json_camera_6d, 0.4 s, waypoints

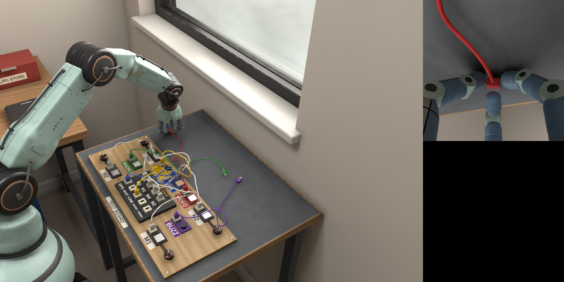R -166 -47 1561, -9 56 83, -96 -27 8, 17, tips 0 -18 146, 16 9 146, -12 7 145. Base. Camera 934, 0 -79 -61
{"arm": {"position": [-0.166, -0.047, 1.561], "rotation": [-0.271, 0.784, -0.558, -0.958, -0.274, 0.080], "gripper": 0.017, "thumb": [0.000, -0.018, 0.146], "index": [0.016, 0.009, 0.146], "middle": [-0.012, 0.007, 0.145]}, "base": [0.000, 0.000, 0.000]}

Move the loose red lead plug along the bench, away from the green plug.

{"arm": {"position": [-0.166, -0.047, 1.561], "rotation": [-0.271, 0.785, -0.558, -0.959, -0.273, 0.081], "gripper": 0.028, "thumb": [0.000, -0.023, 0.146], "index": [0.020, 0.011, 0.146], "middle": [-0.019, 0.011, 0.147]}, "base": [0.000, 0.000, 0.000]}
